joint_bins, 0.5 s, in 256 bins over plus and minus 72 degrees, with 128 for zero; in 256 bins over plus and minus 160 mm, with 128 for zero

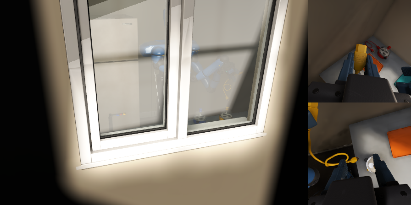R joints -34 70 64 23 -110 -25, 602 239 398, 8 50 -86, 95 -30 -8, 57. L joints 21 33 142 6 -109 10, 552 372 427, 88 23 -41, 32 -93 17, 26. Torso joints 606. Base. Camera 2075 -1555 1094, -77 50 -39, 54 84 0

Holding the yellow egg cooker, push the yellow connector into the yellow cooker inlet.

128 128 128 128 128 128 154 128 128 128 128 128 128 0 128 128 128 128
